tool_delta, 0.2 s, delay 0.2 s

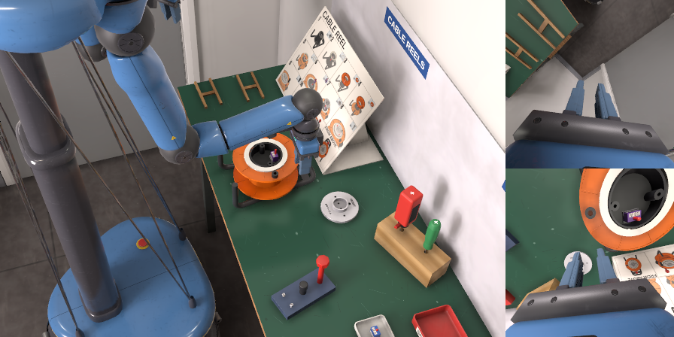R 133 1347 1144, 0 100 0, -25 0 97, 29. L -249 1291 1701, 8 99 13, -85 0 53, 24. Base. Camera 1496, 0 77 64, 100 0 0

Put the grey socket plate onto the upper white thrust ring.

R499497500500500500500 L502498498500500500500 B493435600
